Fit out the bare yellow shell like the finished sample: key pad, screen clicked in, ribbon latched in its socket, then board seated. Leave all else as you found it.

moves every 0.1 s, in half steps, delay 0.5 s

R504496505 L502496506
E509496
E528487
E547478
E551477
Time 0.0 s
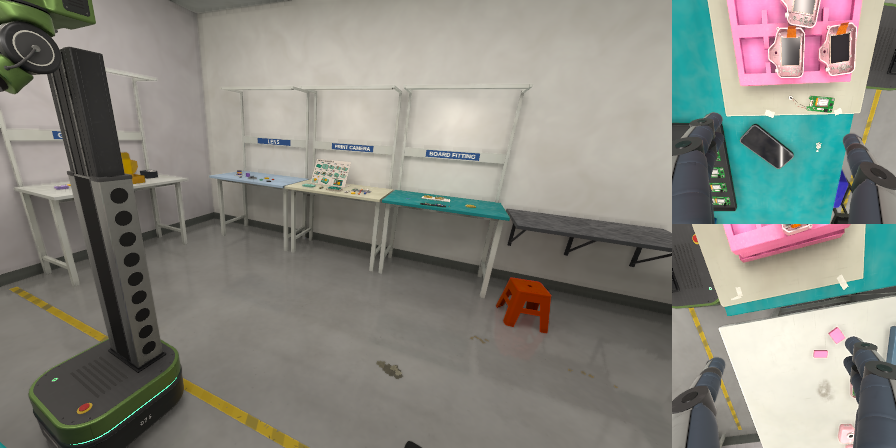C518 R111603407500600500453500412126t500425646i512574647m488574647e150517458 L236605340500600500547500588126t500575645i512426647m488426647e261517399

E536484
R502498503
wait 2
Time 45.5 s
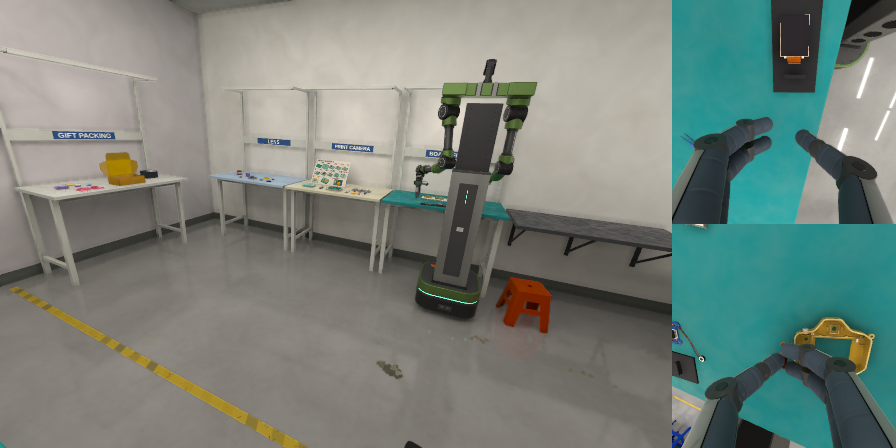C518 R797632858477597502597523496000t500491644i512505645m488508646e815546778 L689626868500600500464500407025t500521645i512479647m488479647e719544806

R514502497 L541502522504498505500
R520502496500504500500 L558502532509498507500
R524504495499504498500 L575504530513496510500
R524506495499504498500 L580504517515494509500
R520508496499504498500 L574506485513490510500
R516510496 L561506454508488510500
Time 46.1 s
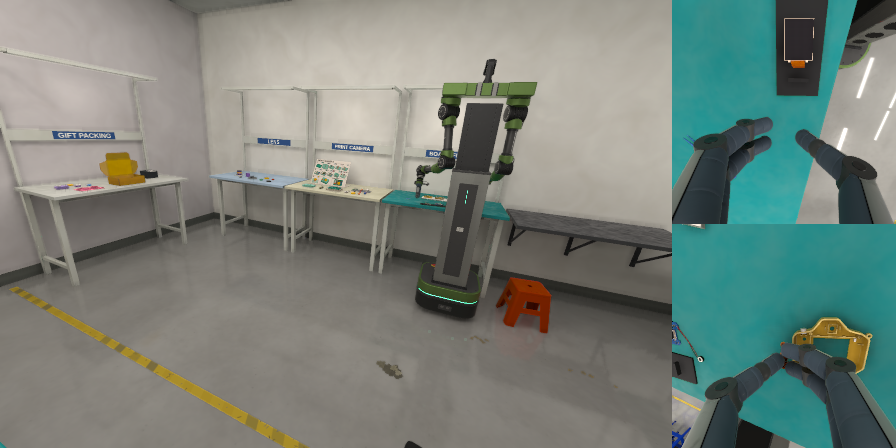C518 R798632858477597503597523495000t500491644i512505645m488508646e815546778 L692626870499600501465500406025t500521645i512479647m488479647e718544806

R509512496500502500500 L544506428503490507500
R504512498 L530504421500490506500
R500508500 L520502432500492504500
R500506500 L513502452
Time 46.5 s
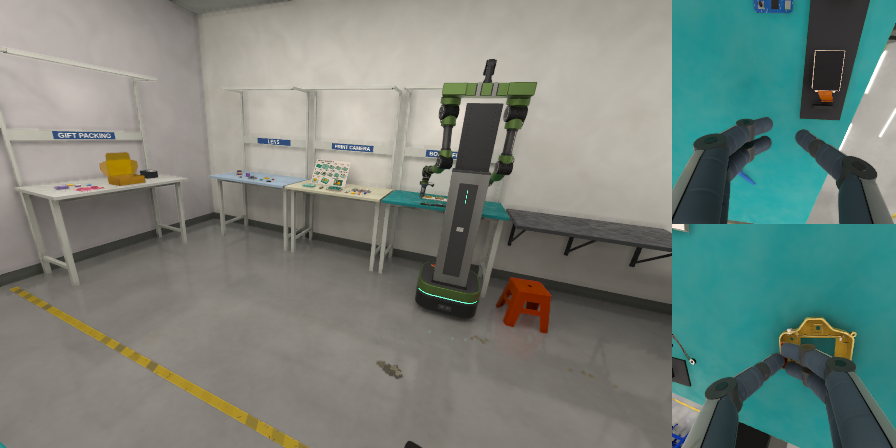C518 R802634857478598503597522492000t500491644i512505645m488508646e815546778 L705627874492599508468505405025t500521645i512479647m488479647e713544804

L507500474501498502500
hold
hold
hold
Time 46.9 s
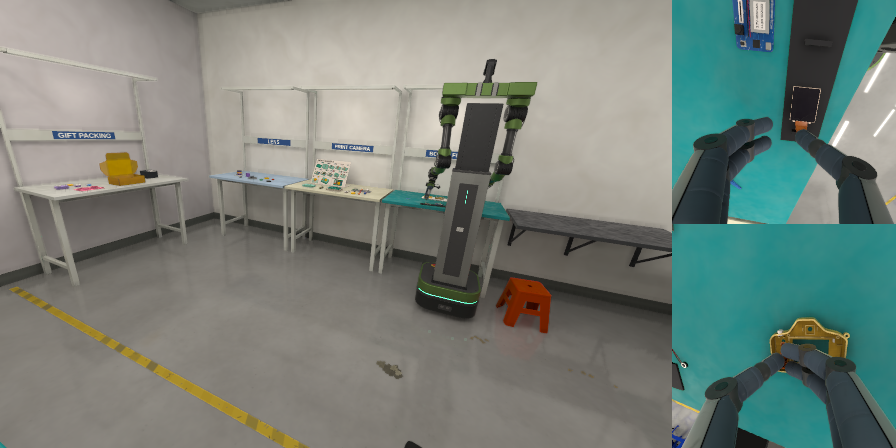C518 R804635857478598503597522492000t500491644i512505645m488508646e815546778 L711628863486599509473505404025t500521645i512479647m488479647e709542797

hold
hold
hold
L502504499498500501500
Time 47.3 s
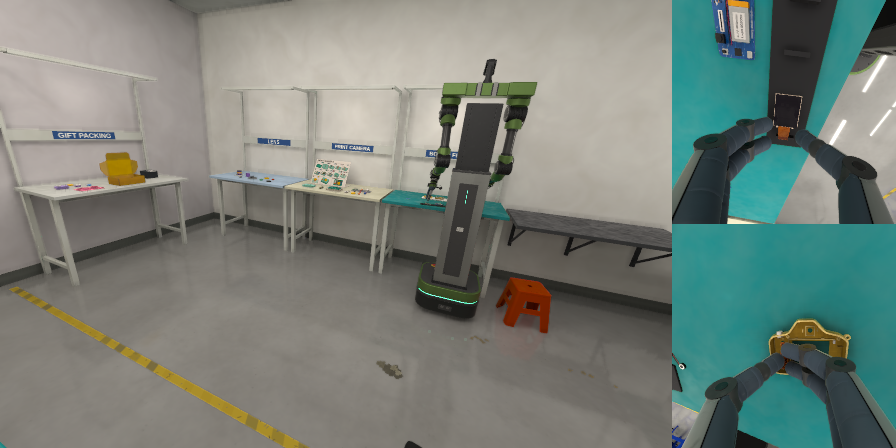C518 R804636857478598503597522492000t500491644i512505645m488508646e815546779 L713628858485598509474505403025t500521645i512479647m488479647e706541792

R499500498 L506510498496500502500
R497500499 L512518497494502500500
L514524497494502500500
R497502499 L512526497494502500500
R499502498 L508524499494500502500
L504522498
L501520497
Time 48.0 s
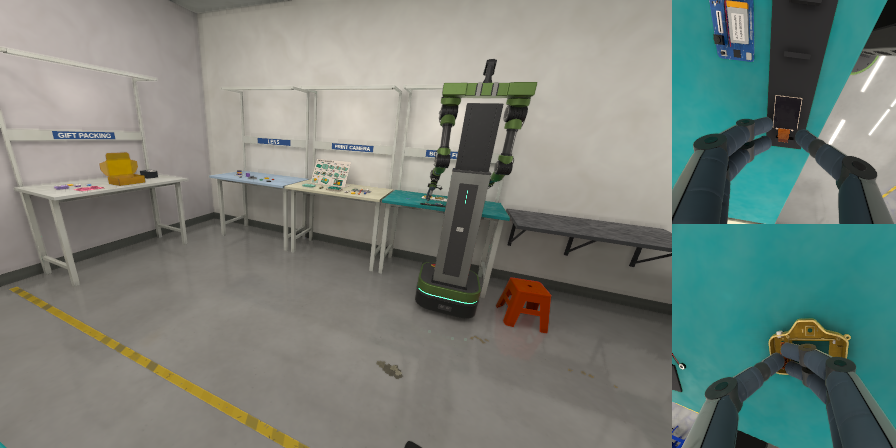C518 R804636857478598503597522492000t500491644i512505645m488508646e815546779 L713630858485599507474503403025t500521645i512479647m488479647e706541794

L499514498
L497510499
hold
R499500498
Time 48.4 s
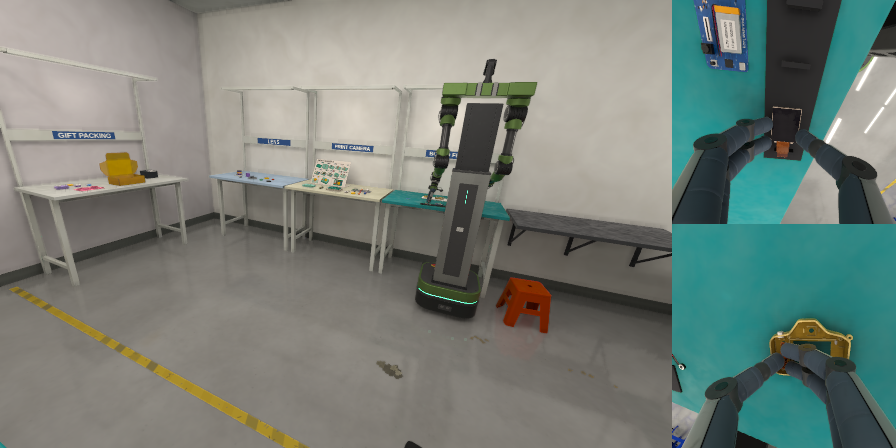C518 R803636857478598503597522492000t500491644i512505645m488508646e815546779 L715634858484599504474500404025t500521645i512479647m488479647e706542797

hold
hold
Rt500502499m500497499 Lt500495500i500505500m500505500
Rt500500501i500502500m500499499
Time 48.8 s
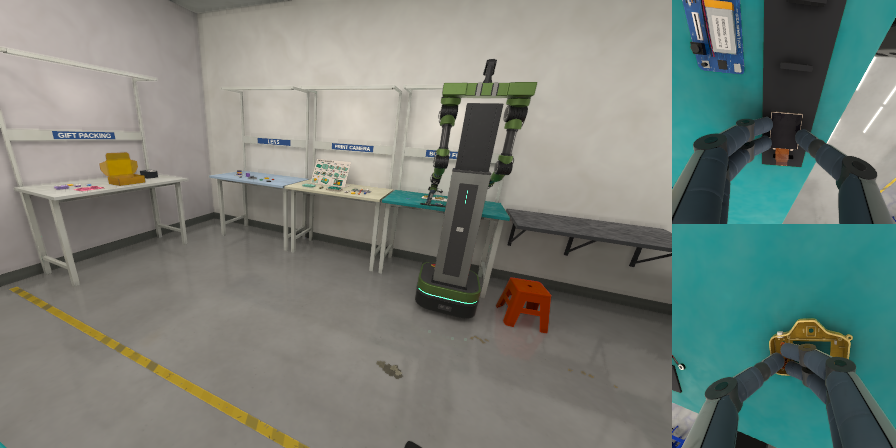C518 R803636857478598503597522492000t500491644i512505645m488508646e815546779 L715636858484599504474499404025t500521645i512479647m488479647e706543799

Rt500497501i500505501m500502500 Lt500495500i500505500m500505500
Rm500503500 Lt500495500i500505500m500505500
Rt500497501i500504501m500503501 L499502498t500498500i500501500m500501500
Lt500495498i500503499m500504499
Lt500494497i500505498m500505498
hold
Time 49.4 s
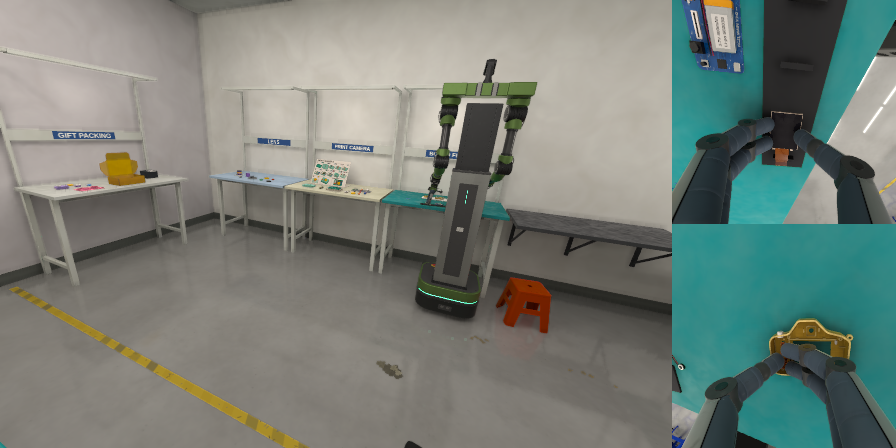C518 R803637857478598503597522492000t500491645i512506645m488508646e815546779 L715636858484599504474500404019t500518646i512483647m488482647e706543799

hold
hold
hold
hold
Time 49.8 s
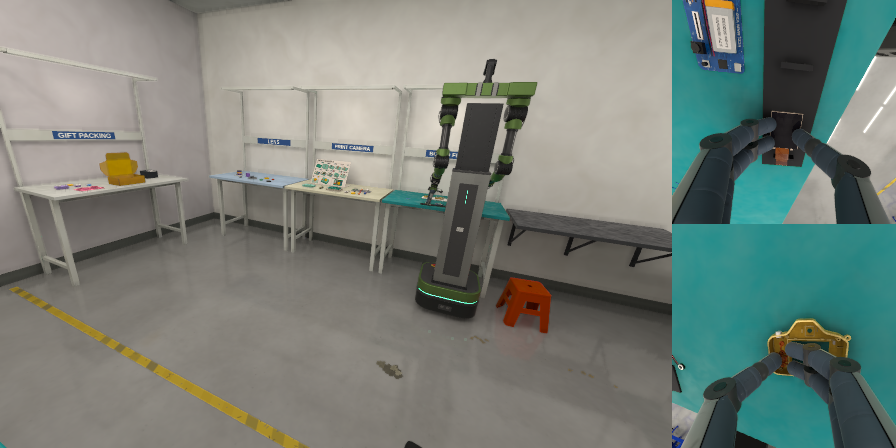C518 R803637857478598503597522492005t500488646i512510646m488511647e815546779 L715636858484599504474500404018t500518646i512483647m488483647e706543799

R499494498 L499498498
R501488497 L499494498
R507480497500502500500 L501486497
R520474496499502498500 L504476498502504499500
R541474490498506494500 L512470497503514497500
R565476484496510491500 L523468497507526495500
R591482478495514487500 L540474497504542494500
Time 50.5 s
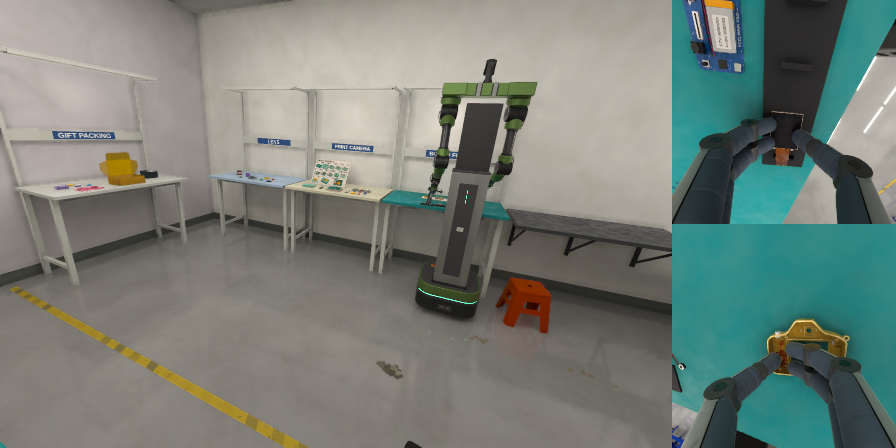C518 R803636857478598503597522492006t500488646i512511646m488511647e815546779 L715636858484599504474500404018t500518646i512483647m488483647e706543799

R609488477495516483500 L555482497501556493500
R621492475496518480500 L566490499497568493500
R626494475496518480500 L570496497495574493500
R616494477496518480500 L575498498493576494500
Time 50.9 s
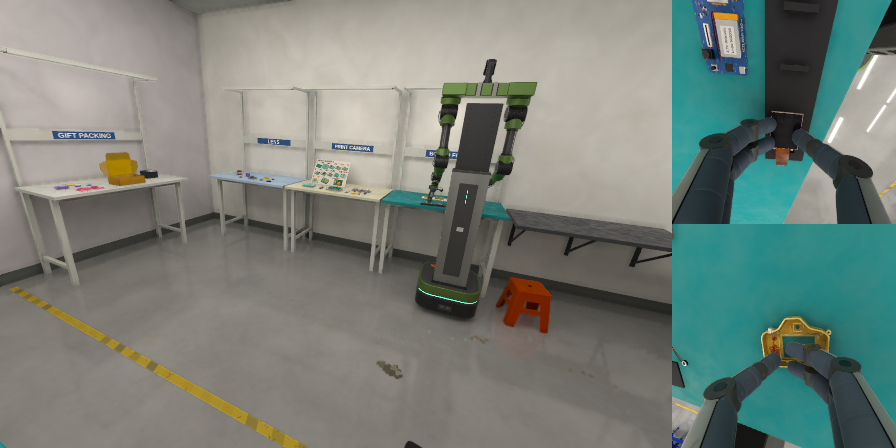C518 R810632855481598502597519488006t500488646i512511646m488511647e814546776 L717631858486599507467502406018t500518646i512483647m488483647e704542796

R601496478497516482500 L575498498491578495500
R578496484497512486500 L575498498490578496500
R553498487498508490500 L575498498488578498500
R527498493 L575498500487576501500
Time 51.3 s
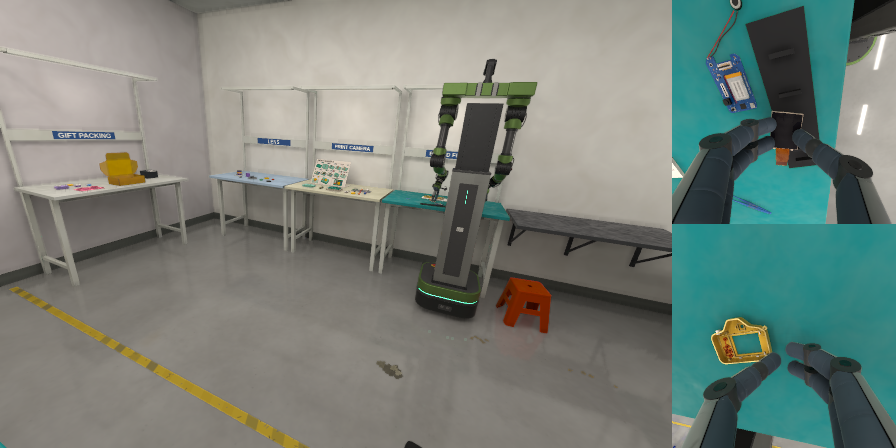C518 R827630852489599502597511479006t500488646i512511646m488511647e813546776 L726629858492599510439503421018t500518646i512483647m488483647e699541798

L577498499486576503500
L577498499484574504500
L576498497483572507500
L575498498483570507500
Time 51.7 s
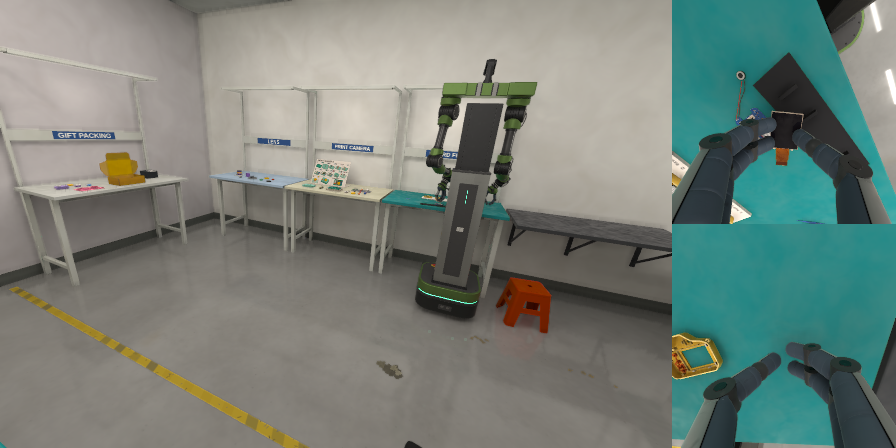C518 R845629849499600500595501470006t500488646i512511646m488511647e813546778 L741629858499600507408502462018t500518646i512483647m488483647e696543809

L577498499483568507500
L575498500486570503500
L575498498490572496500
L574498496490572491500
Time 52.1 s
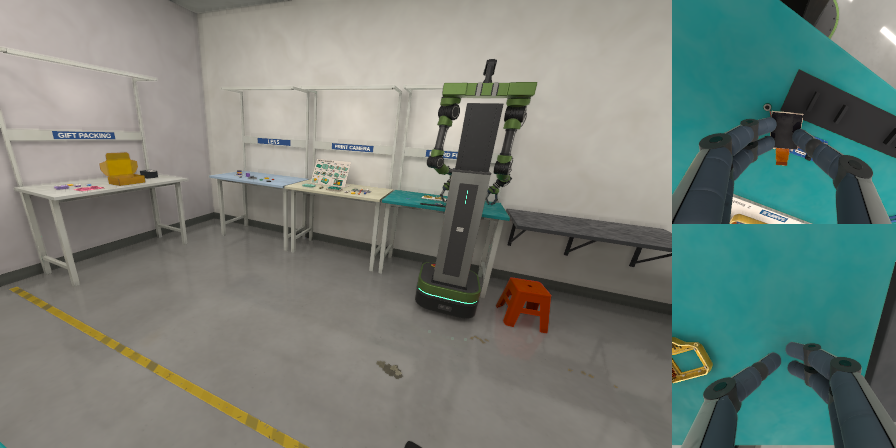C518 R846629848500600500595500469006t500488646i512511646m488511647e813546778 L754629858497600498400497506018t500518646i512483647m488483647e702545817

L574498496491574489500
R499498498 L575498498491574489500
L575498498490574487500
L575498500490574487500
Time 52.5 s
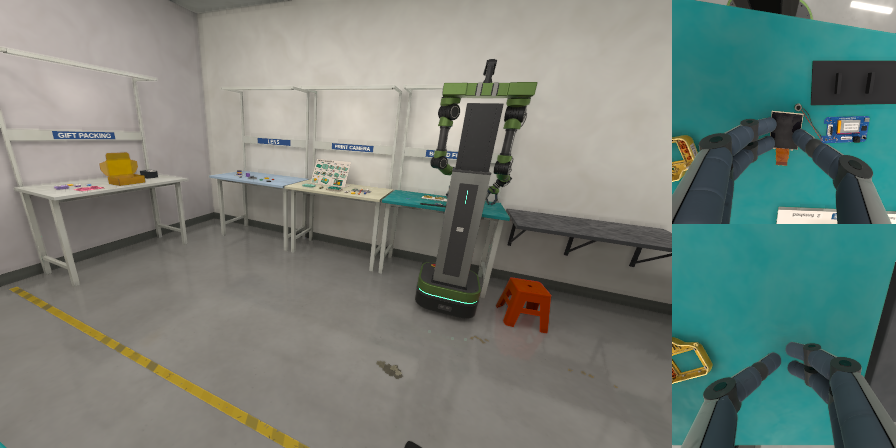C518 R846629848500600500595500469006t500488646i512511646m488511647e813546778 L766629858492599492409497542018t500518646i512483647m488483647e710546822

L575496500492574486500
L575496498494574485500
L572498497494572485500
L572502497494564485500
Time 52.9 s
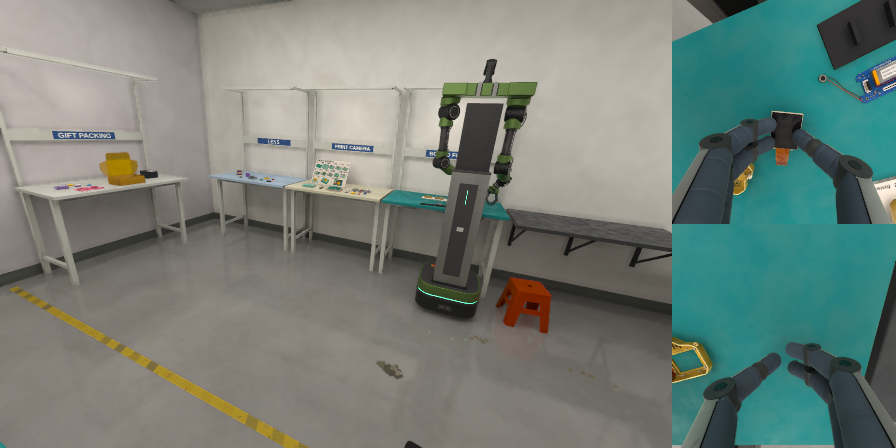C518 R846629848500600500595500469006t500488646i512511646m488511647e813546778 L781629857494599488441506580018t500518646i512483647m488483647e716546824

L571506499495552487500
L566510499496538491500
L558514498497524493500
L542514498498512496500
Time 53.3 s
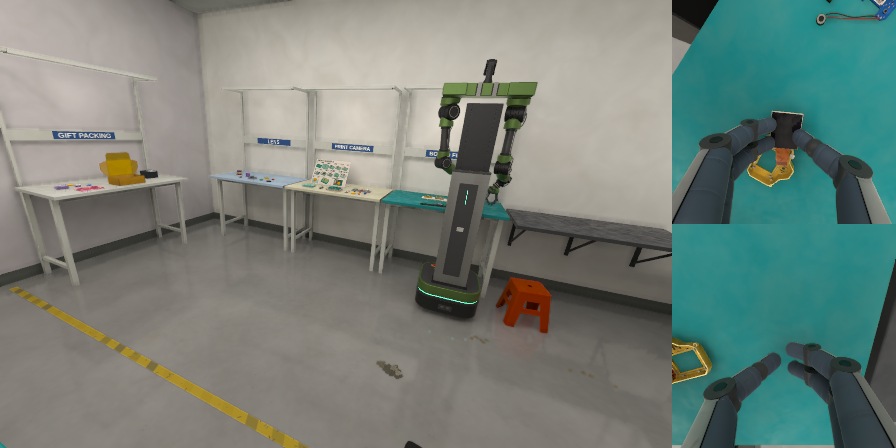C518 R846629848500600500595500469006t500488646i512511646m488511647e813546778 L793628857496599486477513596018t500518646i512483647m488483647e719546825

L527510498
L514504498
hold
hold
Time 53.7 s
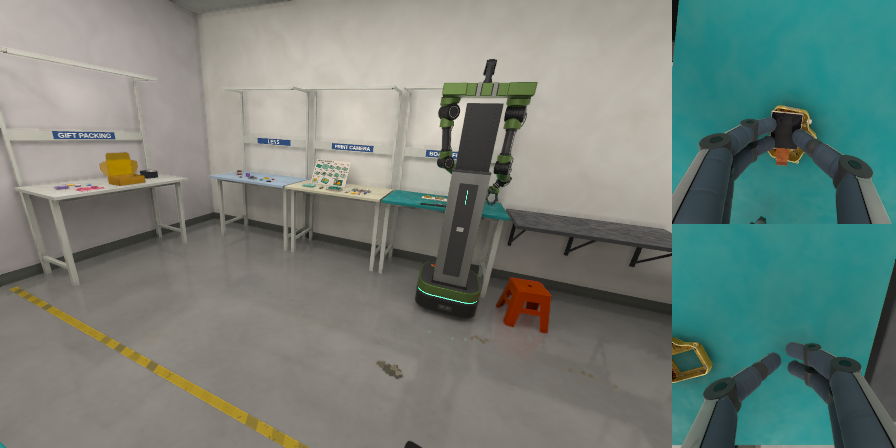C518 R846629848500600500595500469006t500488646i512511646m488511647e813546778 L805630857498599484508517598018t500518646i512483647m488483647e725546827

hold
hold
hold
hold
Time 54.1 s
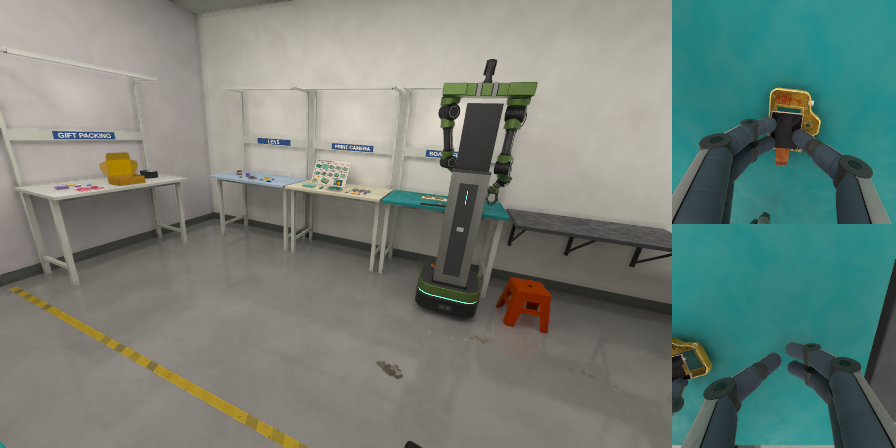C518 R846629848500600500595500469006t500488646i512511646m488511647e813546778 L810632857498599483511517598018t500518646i512483647m488483647e730545828

hold
hold
R496498500 L496500500
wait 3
L497502499
L497504497
L497510497
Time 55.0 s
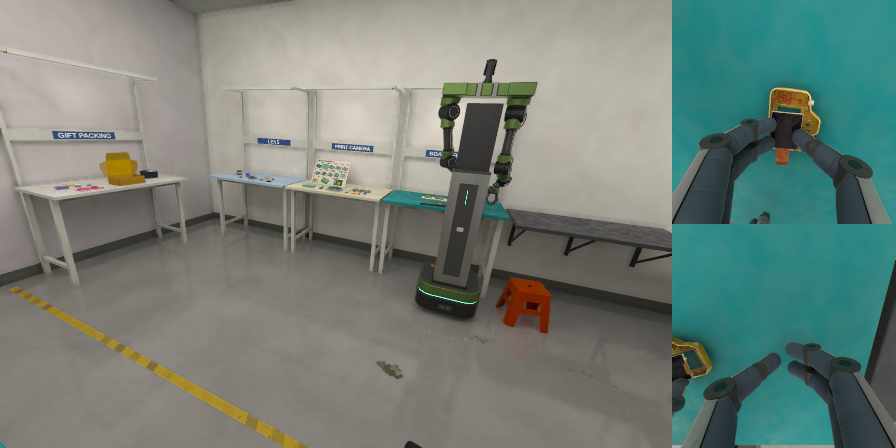C518 R846629848500600500595500469006t500488646i512511646m488511647e813546778 L810632857498599483511517598018t500518646i512483647m488483647e730545828

L497514497
L496516500
L497514499501502502500
L497510499
L497506499
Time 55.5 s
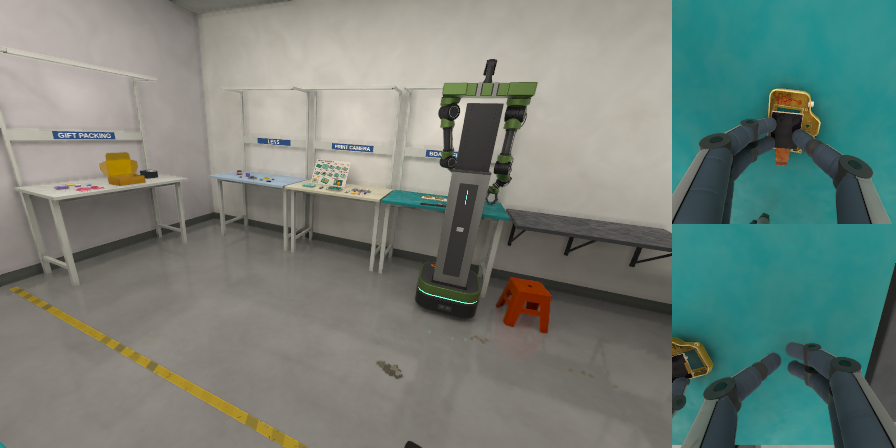C518 R846629848500600500595500469006t500488646i512511646m488511647e813546778 L810632857498599483511517598018t500518646i512483647m488483647e730545828

L497504499
hold
hold
hold
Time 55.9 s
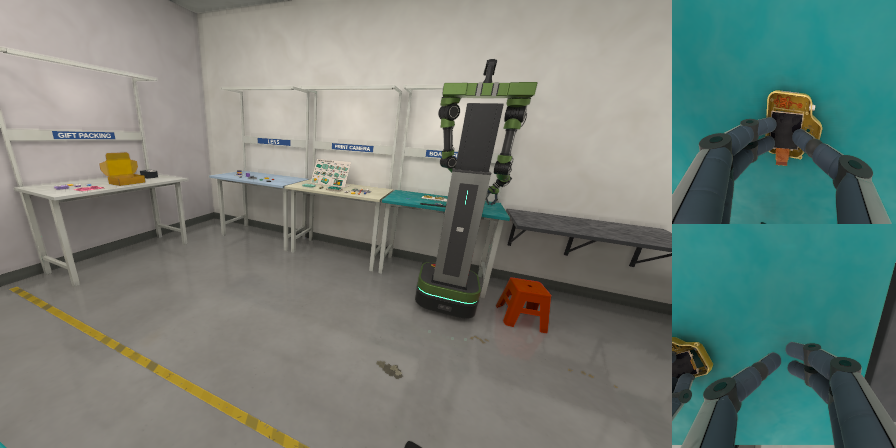C518 R846629848500600500595500469006t500488646i512511646m488511647e813546778 L809635857498599483511517598018t500518646i512483647m488483647e731545828

hold
hold
hold
hold
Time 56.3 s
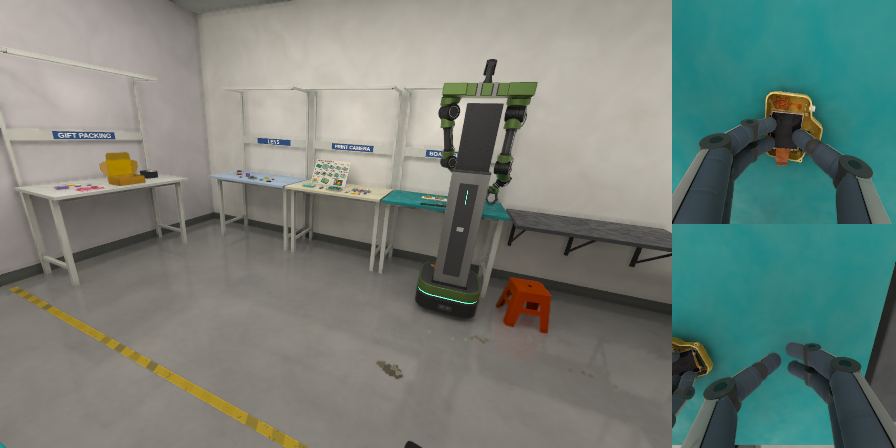C518 R846629848500600500595500469006t500488646i512511646m488511647e813546778 L809636857497599483512517598018t500518646i512483647m488483647e732545828

L499498498500498500500
L499500498
L502500499
hold
L500500500
L497500499
L497500499
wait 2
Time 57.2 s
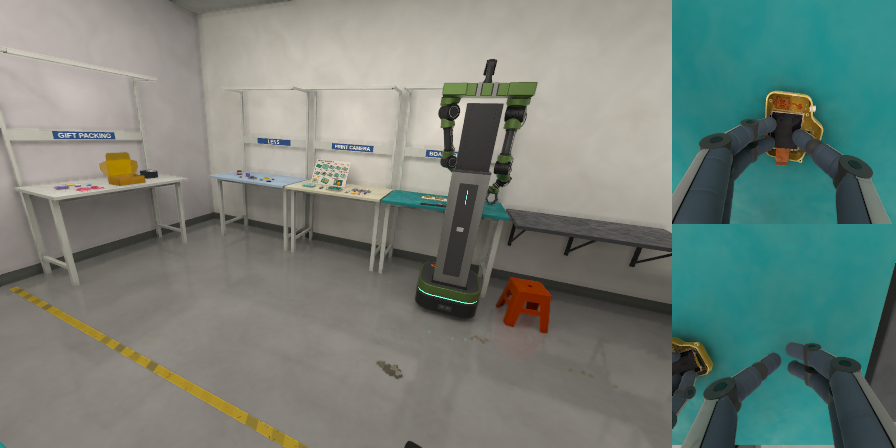C518 R846629848500600500595500469006t500488646i512511646m488511647e813546778 L810636857497599483511517598018t500518646i512483647m488483647e732544829

Lt500494498i500504498m500504498
Lt500497499i500502499m500502499
Lt500500499i500500499m500500499
Lt500501500i500499500m500499500
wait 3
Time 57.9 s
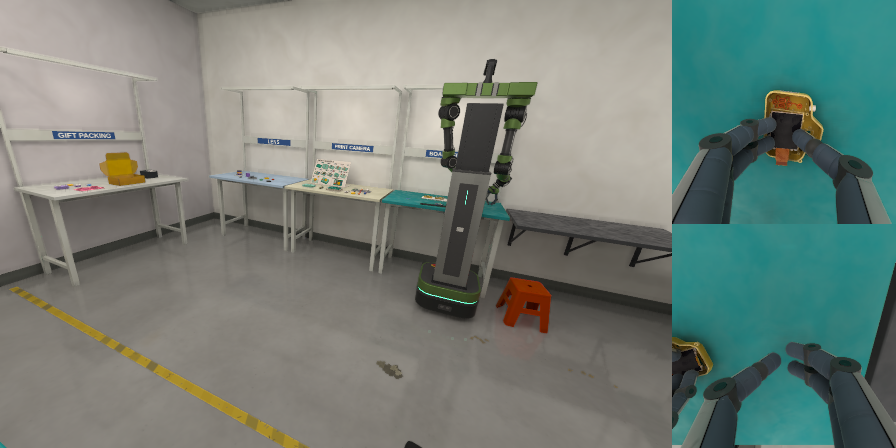C518 R846629848500600500595500469006t500488646i512511646m488511647e813546778 L810636857497599483511517598018t500518646i512483647m488483647e732544829

hold
hold
Rt500486500i500485493m500486493
Rt500480502i500483491m500482491
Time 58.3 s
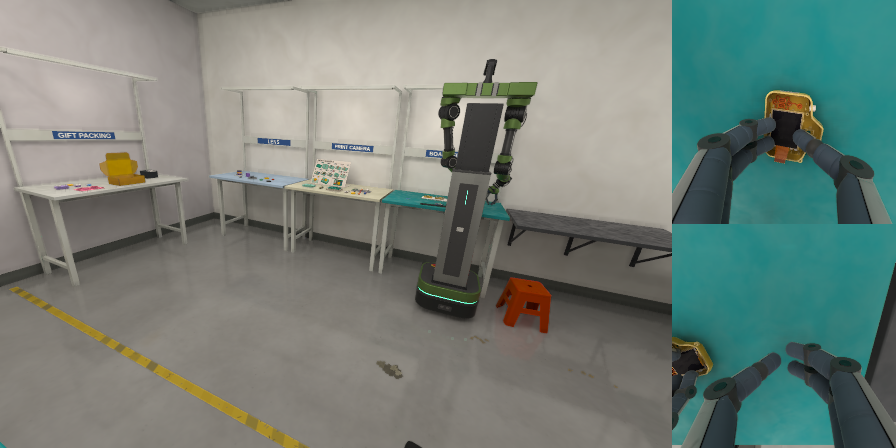C518 R846629848500600500595500469006t500488646i512511646m488511647e813546778 L810636857497599483511517598020t500519645i512482647m488482647e732544829

Rt500471504i500483491m500483491
Rt500471502i500484489m500484489
Rt500474500i500486489m500486489
Rt500478498i500489490m500489490
Rt500484499i500493492m500493492
Rt500488499i500496493m500496493
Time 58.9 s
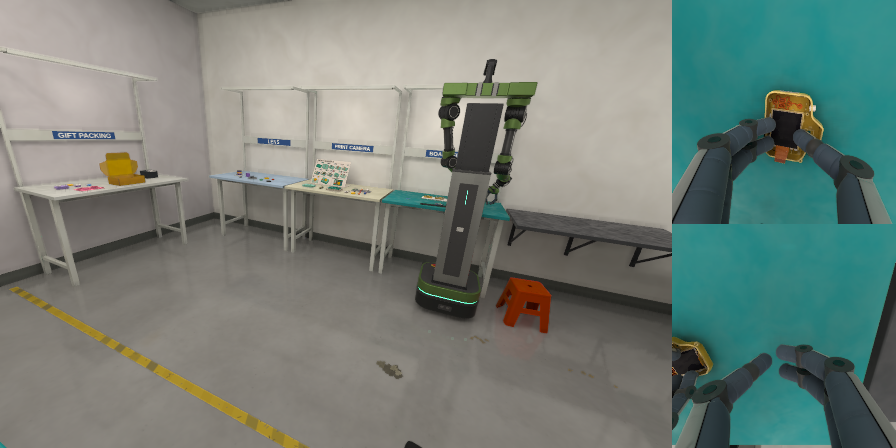C518 R846629848500600500595500469009t500470648i512496639m488496639e813546778 L810636857497599483511517598020t500519645i512482647m488482647e732544829

Rt500490499i500497494m500497494
Rt500490498i500498494m500498494
Rt500490498i500498494m500498494
Ri500499494m500498494
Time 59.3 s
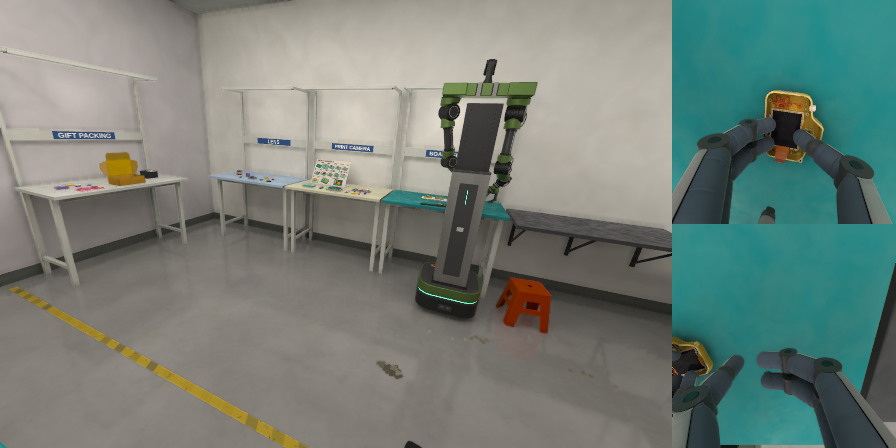C518 R846629848500600500595500469023t500443648i512483628m488483629e813546778 L810636857497599483511517598020t500519645i512482647m488482647e732544829

Ri500499494m500499494
Ri500499494m500499494
R493500499i500499494m500499494 L497496499
R483502500i500499494m500500494 L497492499
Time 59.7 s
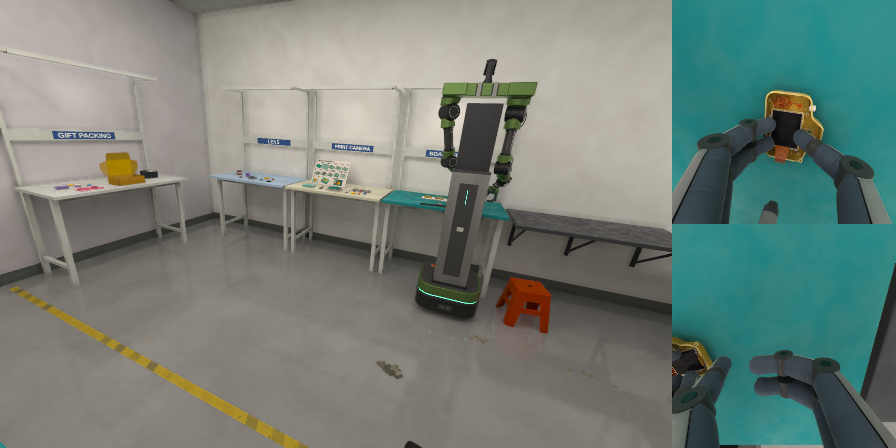C518 R846629848500600500595500469034t500428646i512479620m488479620e813546778 L810636857497599483511517598020t500519645i512482647m488482647e732544829

R464506502i500500494m500500494 L493486499
R446510505i500500494m500500494 L485478500
R432514504500502500500i500500494m500500494 L467474503502502499500
R427516506i500501494m500500494 L444472505506504498500
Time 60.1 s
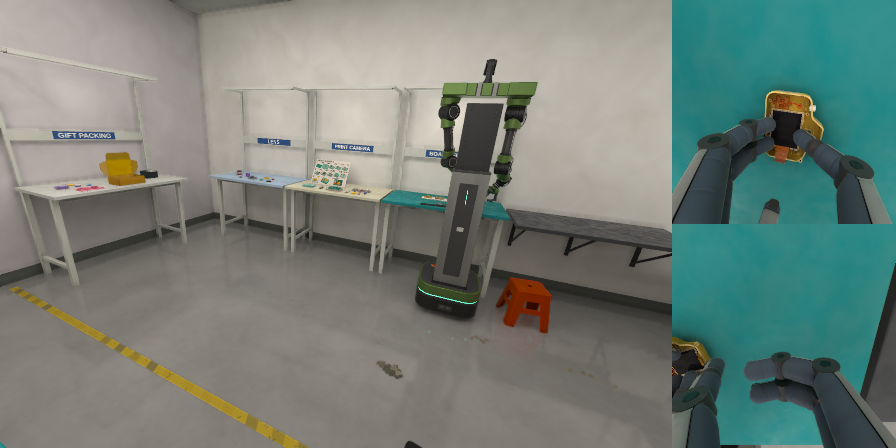C518 R846629848500600500595500469036t500425646i512478613m488478613e813546778 L810636857497599483511517598020t500519645i512482647m488482647e732544829

R432518504i500501494m500501494 L415478509508506499500
R448520504i500501494m500501494 L390484512507508497500
R464522502 L376490514507508497500
R478522500500500500500 L368492515507508497500
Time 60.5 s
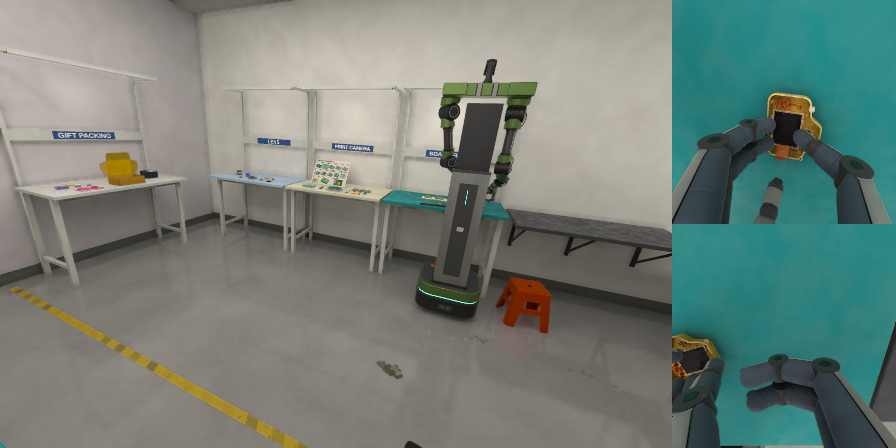C518 R838631849500600500595500469036t500425646i512477605m488477605e811546775 L808633857497599484511517598020t500519645i512482647m488482647e729545828

R487518501 L368494515510510498500
R494516500 L366494515510510498500
R497510499 L368494515510510498500
R499508498499500498500 L368494515510508498500
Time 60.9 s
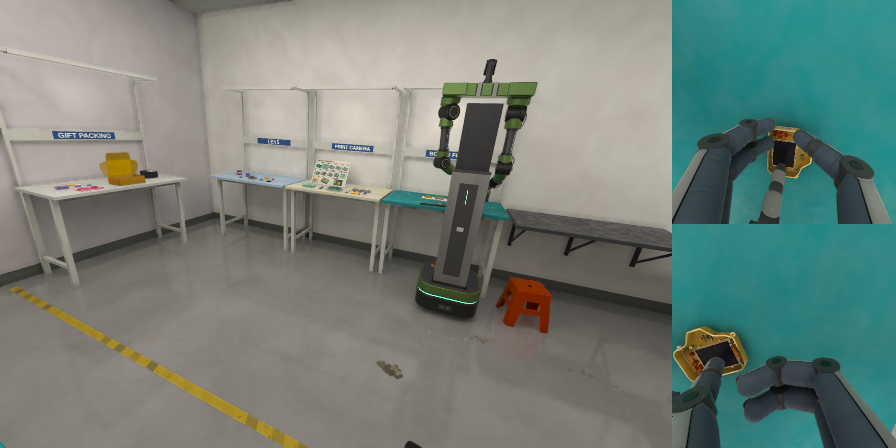C518 R829635850500600500595500469037t500425646i512478598m488478598e811546772 L791630859498599488515512598020t500519645i512482647m488482647e711546823

Rt500501500 L373494512510508498500
L386494512510508498500
Rt500502500 L409494509508506499500
L434496507506504500500
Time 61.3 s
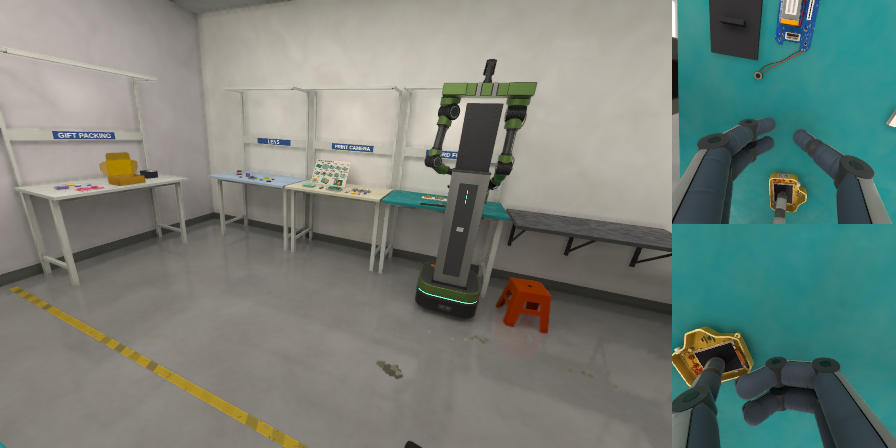C518 R827638850500600500595500469037t500425646i512478597m488478597e812546773 L768629862499600493521507597020t500519645i512482647m488482647e692543813

L459498506
Rt500502501
Rt500502502
hold
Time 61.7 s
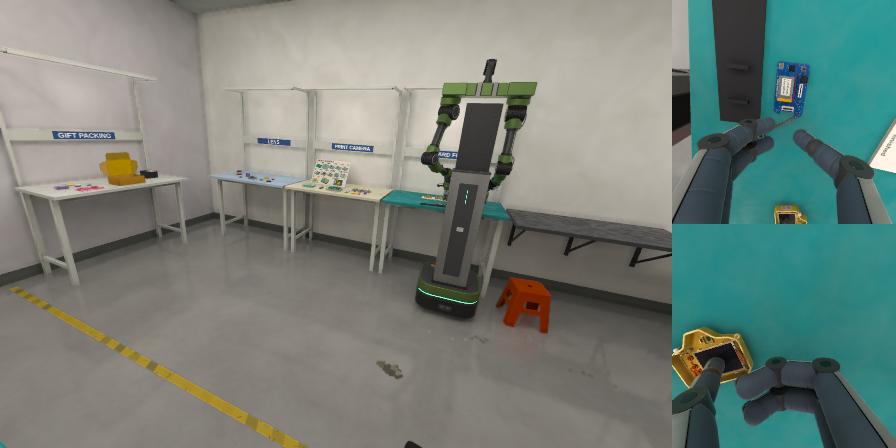C518 R827638850500600500595500469037t500425645i512478597m488478597e812546773 L749628864500600498525502597020t500519645i512482647m488482647e684538801

Rt500502502 L499500498
hold
hold
Rt500502501
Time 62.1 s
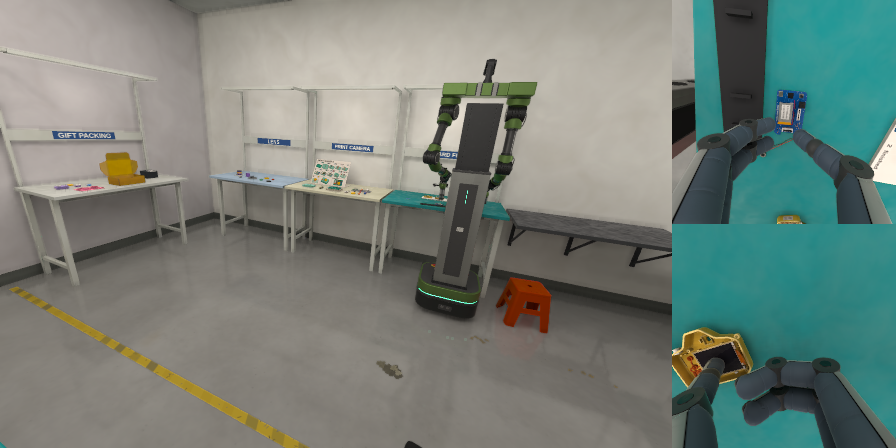C518 R827638850500600500595500468037t500425645i512478597m488478597e812546773 L742628865500600500527500596020t500519645i512482647m488482647e683536792

hold
hold
hold
L501500502
hold
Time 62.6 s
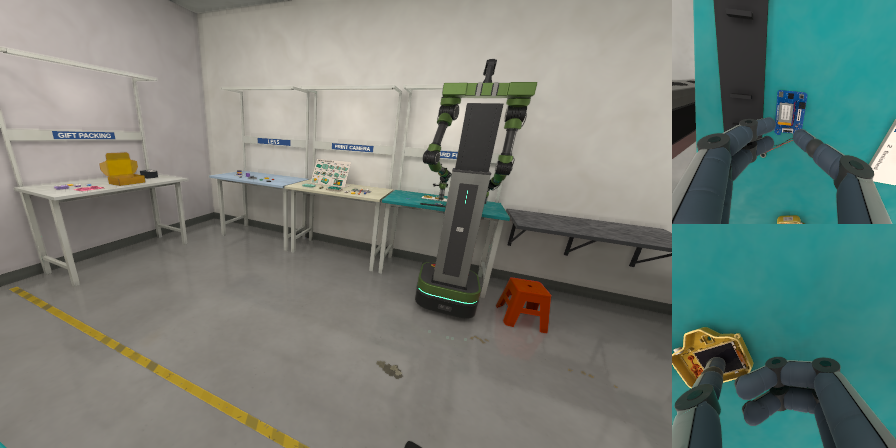C518 R827638850500600500595500469037t500425646i512478597m488478597e812546773 L742628865500600500527500596020t500519645i512482647m488482647e683535792

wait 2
R501502497 L498504501t500496500i500504500m500504500
R502500499 L496510502t500496499i500503499m500503499
R504494498499500498500 L494520500t500488495i500509497m500509497
R506486500 L492528501500502500500t500497499i500502499m500502499
R514480498 L490534502t500491497i500507498m500507498
R524476497500498500500 L490536502t500504503i500499502m500499502
R537480496 L494532500t500498500i500502500m500502500
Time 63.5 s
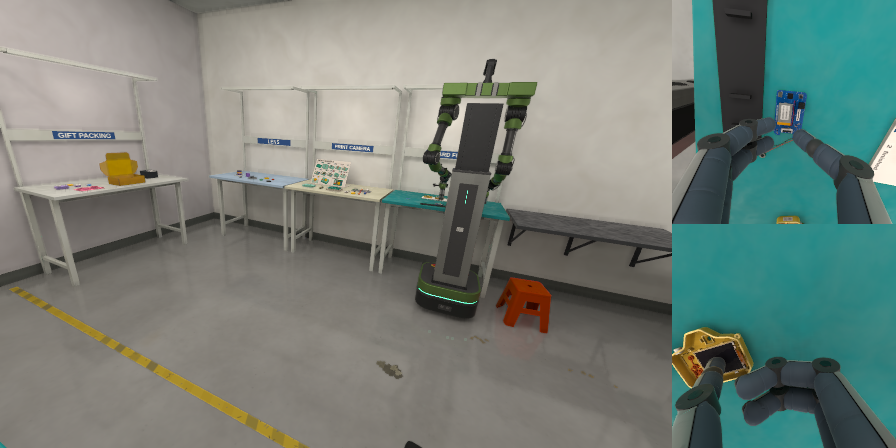C518 R827638850500600500595500469037t500425646i512478597m488478597e812546773 L742628866500600500527500596019t500518646i512483647m488483647e684536792

R547486494 L497524499t500505503i500497502m500497502
R547494494 L500516500
R543502495 L500510500
R531508496
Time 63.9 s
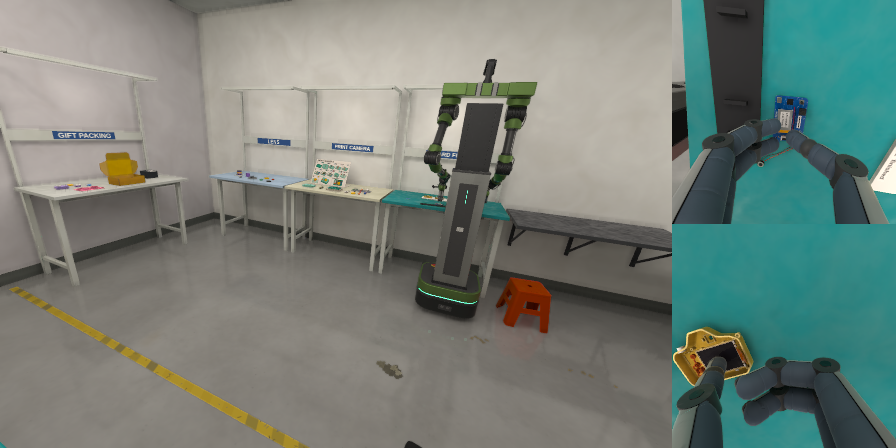C518 R828636850500600500595500469035t500426647i512478597m488478597e812546773 L741632866500600500527500596005t500511643i512488645m488488645e686536792

R520512496 Lt500501500
R510510498
R504508500
hold
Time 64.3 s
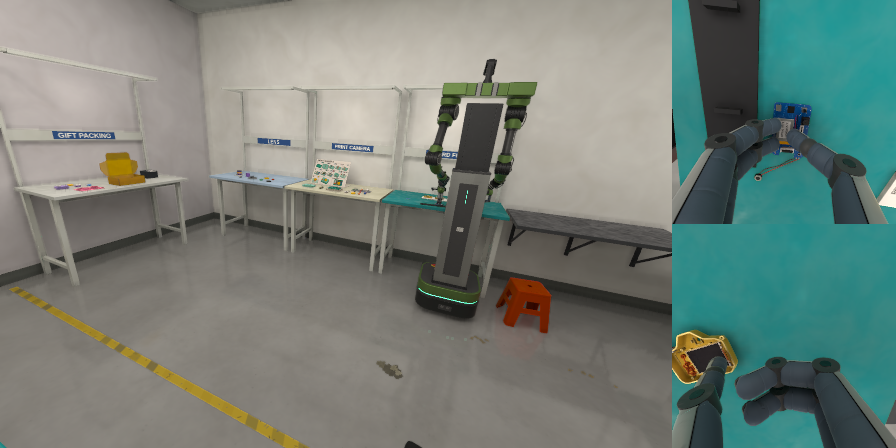C518 R836633849500600500595500469035t500427647i512478597m488478597e812546775 L740637866500600500527500596009t500513645i512488646m488488646e688537793

R500502500
Li500499501
Li500498501
Lm500499501
